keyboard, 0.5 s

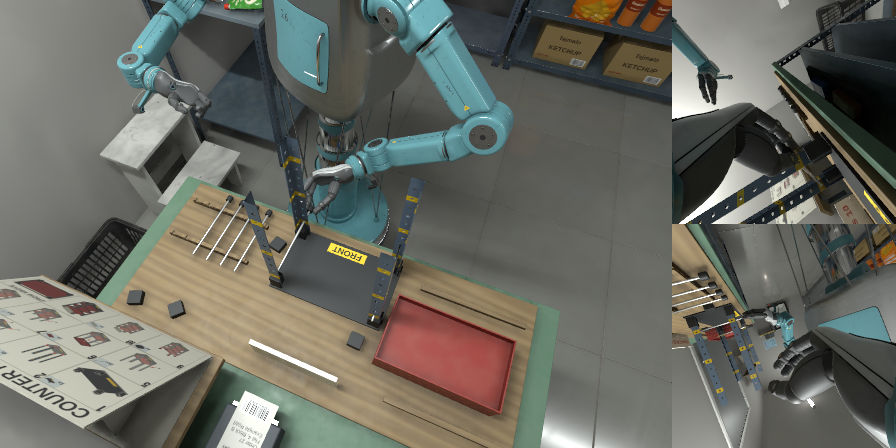R -349 690 721, 42 -27 -87, 88 38 30, 16, tips 16 31 124, 24 62 125, 7 62 125. L -68 868 559, -41 21 -89, 91 2 -41, 6, tips 16 -36 124, 24 -54 125, 7 -60 125. Base. Camera 1785, -1 86 51, 100 1 0

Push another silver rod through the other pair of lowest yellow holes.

L> a1 s5 x6
